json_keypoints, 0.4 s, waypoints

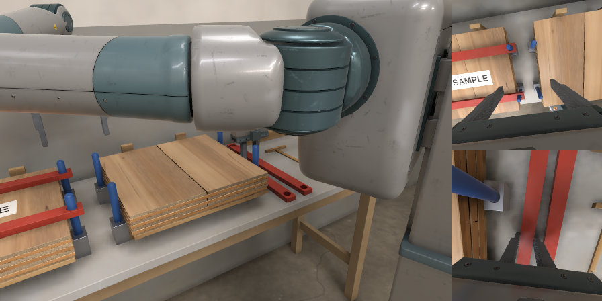R 484 -282 14, 0 0 -100, -41 -91 0, 36. L 653 236 267, 0 0 -100, -37 -93 0, 128. Base. Camera -85 579 524, 57 -72 -39, -79 -61 -2
{"right": {"points": [483.7, -282.2, 134.1, 495.1, -257.0, 14.0, 472.5, -307.8, 14.1]}, "left": {"points": [653.2, 236.2, 386.7, 625.6, 167.4, 266.7, 680.3, 304.9, 266.6]}, "base": [0.0, 0.0, 0.000]}

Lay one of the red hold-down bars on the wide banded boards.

{"right": {"points": [483.3, -282.1, 190.7, 487.6, -273.2, 70.7, 479.4, -291.7, 70.7]}, "left": {"points": [653.2, 236.2, 386.7, 625.6, 167.4, 266.7, 680.3, 305.0, 266.6]}, "base": [0.0, -0.1, 0.001]}
